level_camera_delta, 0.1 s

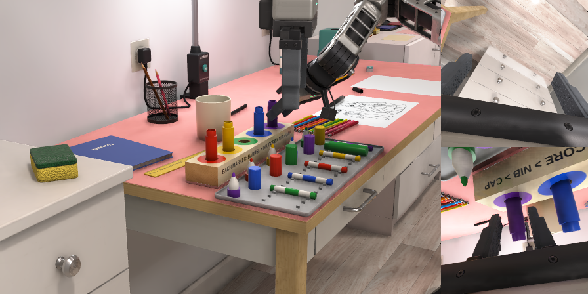R 126 383 1472, -51 67 55, -72 2 -69, 37. L 93 190 855, 0 100 0, -19 0 -98, 110. Base. Camera 1212, 0 30 95, 100 1 0

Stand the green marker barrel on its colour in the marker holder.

R510495491488498486500 B500500500
